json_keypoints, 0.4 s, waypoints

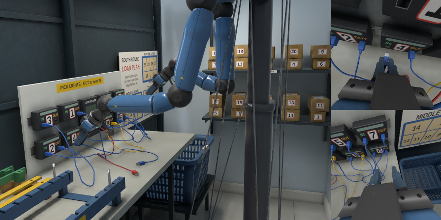R 505 -303 248, 70 0 -71, -1 -100 0, 34. L 629 234 103, 65 -1 -76, -1 -100 0, 15. Base. Camera -189 1410 495, 33 -93 -19, -94 -33 -3
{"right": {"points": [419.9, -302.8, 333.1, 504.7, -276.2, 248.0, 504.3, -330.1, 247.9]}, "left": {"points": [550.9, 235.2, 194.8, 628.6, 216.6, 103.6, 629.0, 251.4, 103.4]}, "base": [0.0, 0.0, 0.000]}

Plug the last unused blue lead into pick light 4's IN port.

{"right": {"points": [419.9, -303.1, 333.0, 504.6, -276.5, 247.9, 504.3, -330.4, 247.8]}, "left": {"points": [560.1, 235.2, 196.0, 637.1, 224.9, 104.1, 637.2, 244.9, 104.0]}}
